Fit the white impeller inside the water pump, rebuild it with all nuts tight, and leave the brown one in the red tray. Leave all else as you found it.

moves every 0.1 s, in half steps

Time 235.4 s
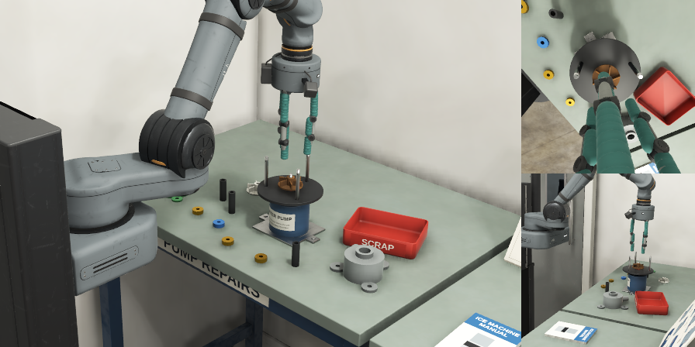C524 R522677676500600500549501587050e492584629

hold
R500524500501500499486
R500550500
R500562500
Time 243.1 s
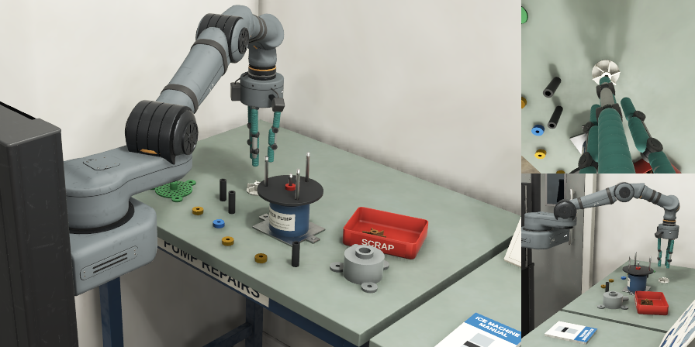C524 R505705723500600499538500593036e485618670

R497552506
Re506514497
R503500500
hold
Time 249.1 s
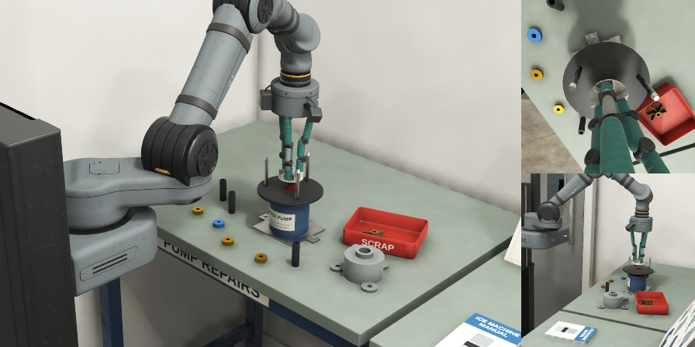C524 R522690675500600501536499593020e496590629

R500504503
hold
hold
R500504500
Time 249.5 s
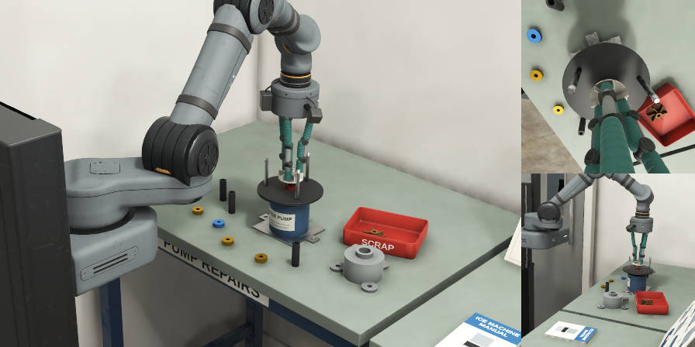C524 R522690676500600500536500593019e496591630

hold
hold
hold
R500516500
R500530500
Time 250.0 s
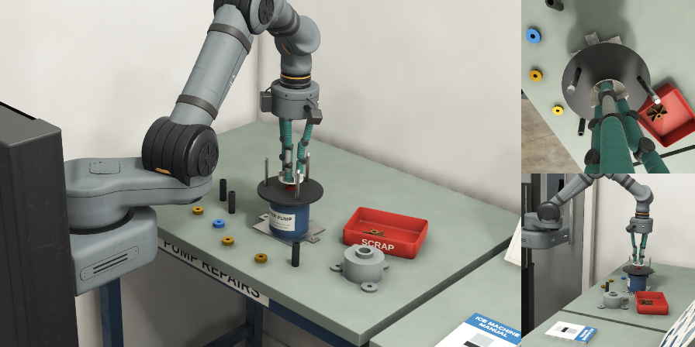C524 R522692676500600501536499593019e497591630

R500524500
hold
hold
R500502497500500500516
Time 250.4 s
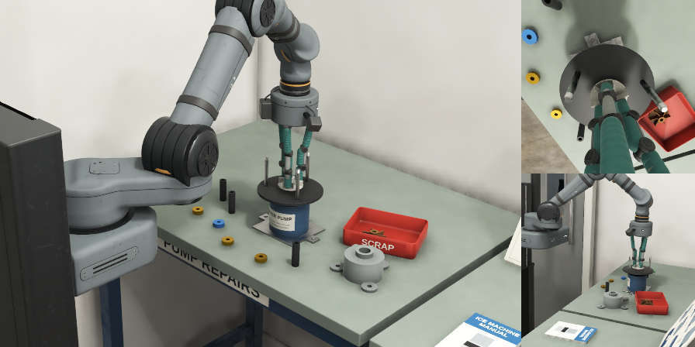C524 R522695676500600501536499593019e497592631

hold
hold
hold
R501502501
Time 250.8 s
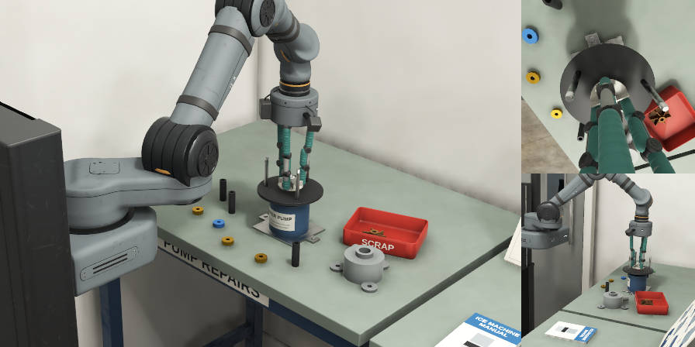C524 R522695675500600501536499593036e497592631

hold
R501496501
R501470501
R499438501
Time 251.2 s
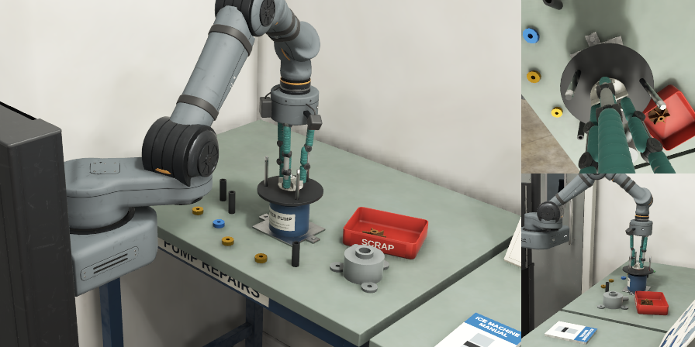C524 R522692676500600501536499593036e497591630

R487410499500498500500
R472402501497494500503
R442416504497494500500
R414446505499494501500
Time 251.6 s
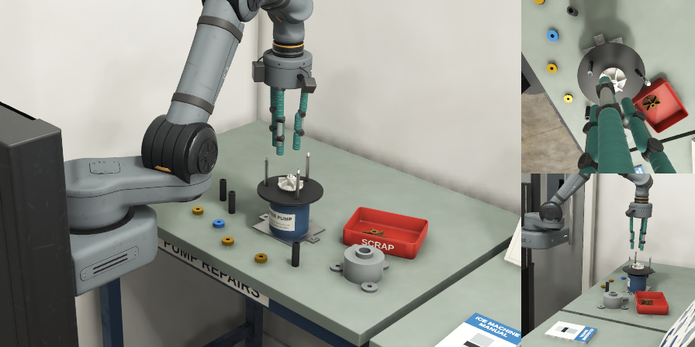C524 R516673676500600500534499594039e490583626

R393494504499494501500
R387542505500494500500
R401582504499496499500
R418608503499496501500
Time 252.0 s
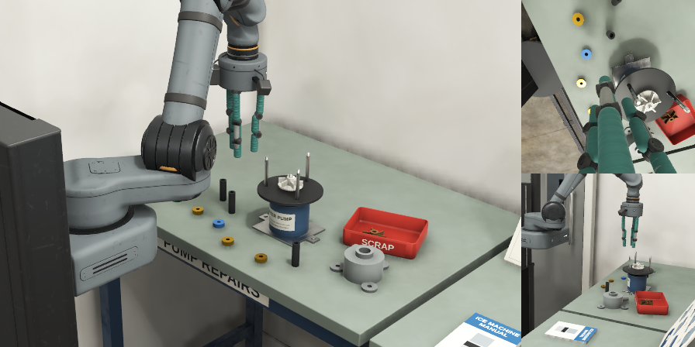C524 R493680677501600500530499596039e480581626

R441624502500494503500e489538547
R462628500e498554550
R480618498501496501500
R490598499501494501500
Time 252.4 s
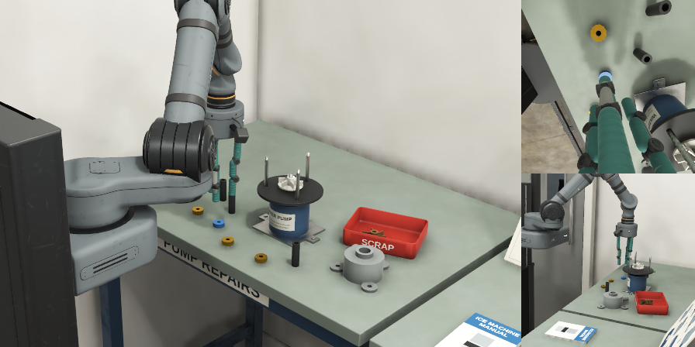C524 R484706677500600500526500597039e478591637

R497556500
R500518500
hold
hold
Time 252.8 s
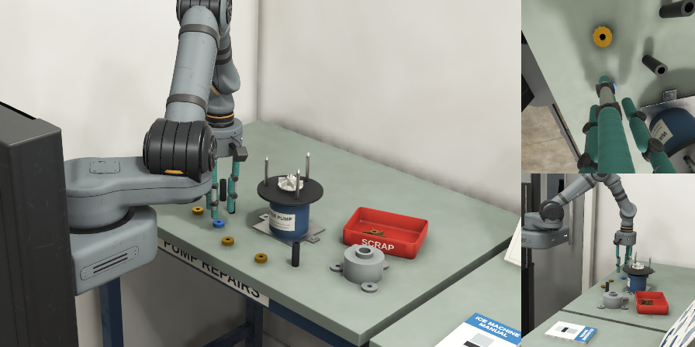C524 R483713677500600500524500597039e478595640

R503522503500500500497
R503542503
R501542501
R500530500
